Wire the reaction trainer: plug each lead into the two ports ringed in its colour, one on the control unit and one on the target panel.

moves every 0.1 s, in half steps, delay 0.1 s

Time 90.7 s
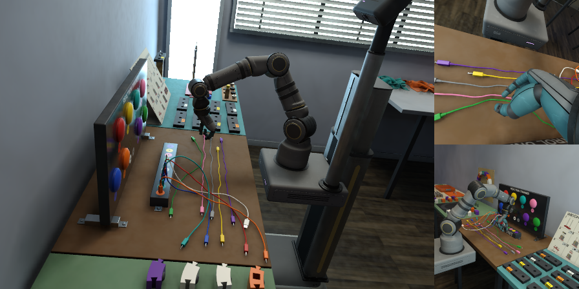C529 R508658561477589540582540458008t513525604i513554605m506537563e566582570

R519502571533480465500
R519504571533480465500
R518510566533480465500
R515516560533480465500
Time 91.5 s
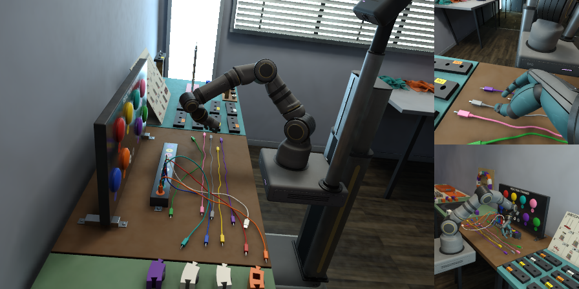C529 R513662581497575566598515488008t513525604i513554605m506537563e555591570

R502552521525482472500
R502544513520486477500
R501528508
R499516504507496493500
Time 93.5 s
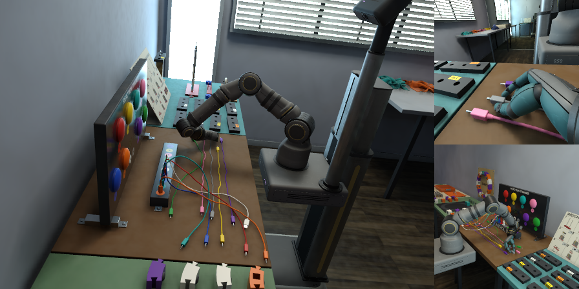C529 R516679595505564577600500494005t513526604i513552605m506537563e546603572

Rt499504500i500495500
Rt499501500i500498500
Rt500505498i501496498m500500499
Rt500509497i501491497m500500497
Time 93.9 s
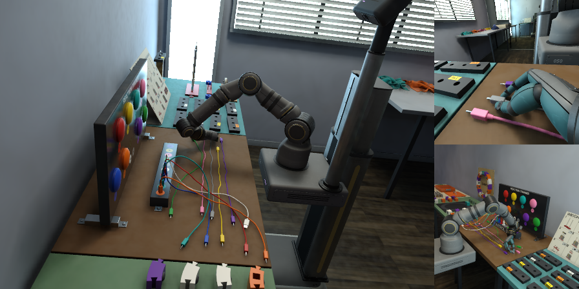C529 R516679595505564577600500494003t513528605i513550606m506537563e546603572

Rt500511496i501490496
Rt500506498i501495498m500500497
Rt500504499i501496499m500500497
hold
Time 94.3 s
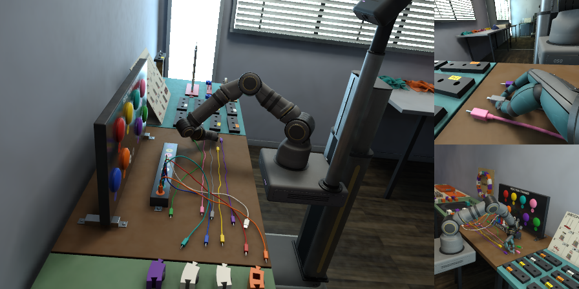C529 R516679595505564577600500494002t514529604i513549605m506537559e546603572

Rm500500497
R500500500
hold
R500496500
R499476494
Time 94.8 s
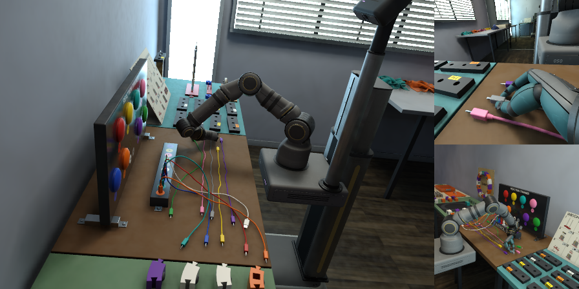C529 R516679595505564577600500494002t514529604i514549606m506537556e546603572

R494452487498500502500
R489436473489506506500
R481430462477512512500
R475434451468518517500
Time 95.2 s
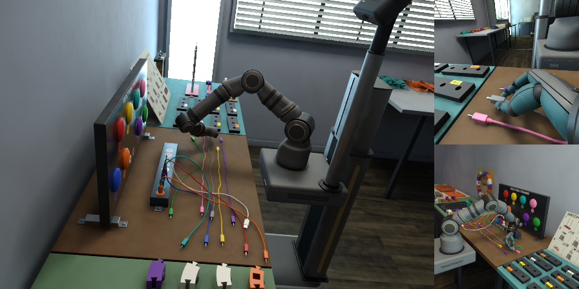C529 R514672591505567574600502492002t514528604i514549606m506537556e549598571

R468438441461522521500
R465444437459522523500
R463448434459524523500
R462454432459524523500
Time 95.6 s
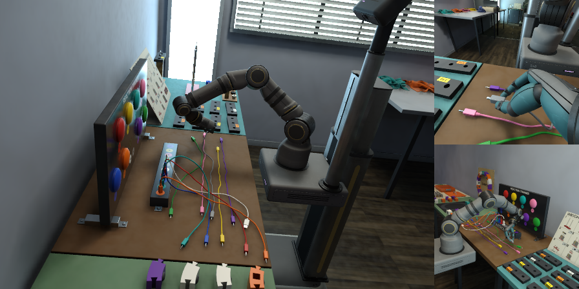C529 R509663581504582558597510479002t514528604i514549606m506537556e552594571

R460460430460524521500
R460468428459522523500
R461476426457522523500t500505498i500495498
R461480424459524523500
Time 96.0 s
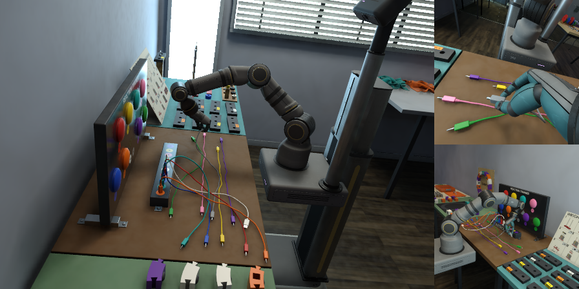C529 R503658570499592539592516464002t514528604i513549605m506537556e553594572

R460484421457524523500
R460486421459524523500m500500499
R460486421457524523500
R460486421459522523500t501507498i501494498
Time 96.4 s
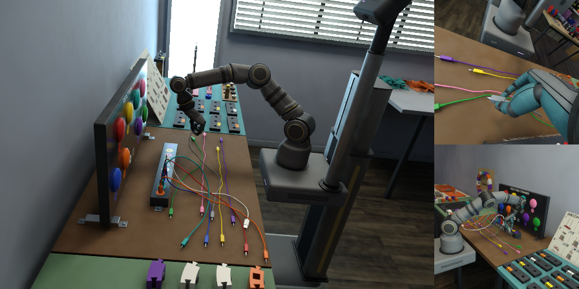C529 R496656556491598518585517449002t513528604i513549605m506537555e553594573

R460486421457524523500t501508498i501493498m500501498
R460488419457522523500t501509498i502492497
R462490422457524523500t501510497i502490496
R462490422459524523500t501511497i502489496
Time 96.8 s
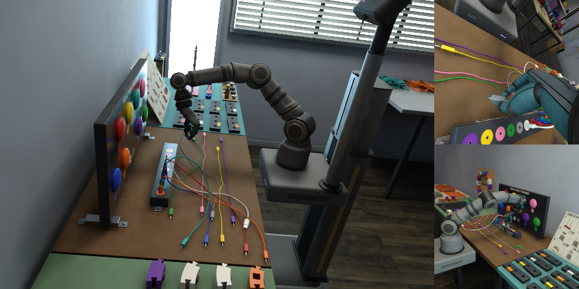C529 R490654543480598498576514436002t514529604i514549605m506538554e553594574

R462488422459524523500m500500499
R462488422459524523500
R462490420457524525500
R461500426457524525500
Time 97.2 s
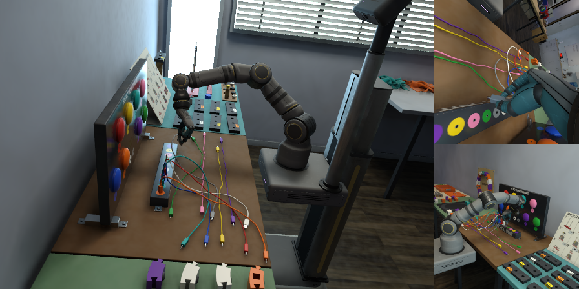C529 R483652530467592480565507425002t514529604i514549605m506538553e554595577

R462512432457524525500
R465532449459522523500
R468548462463520522500
R478556478473516515500
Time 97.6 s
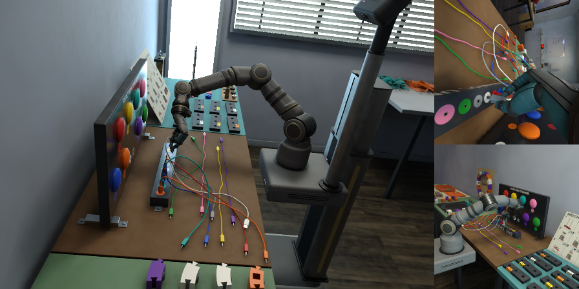C529 R477655520453582466555497417002t514529604i514549605m506538553e554598582

R486552487482510511500
R493538495t501509497i501491497
Rt500505498i500495498
R500508500t500503499i500496499m500500501
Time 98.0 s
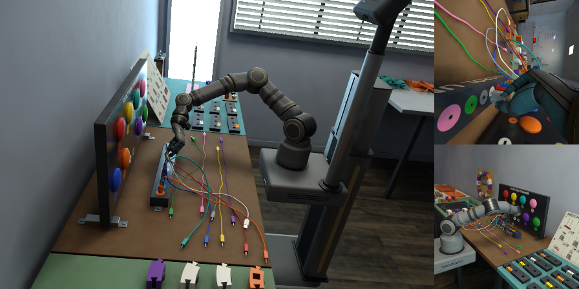C529 R475662519448576462552493415002t514529604i513549605m506538553e553603585

hold
Rm500499502
hold
hold
R502502498496500509500t501505499
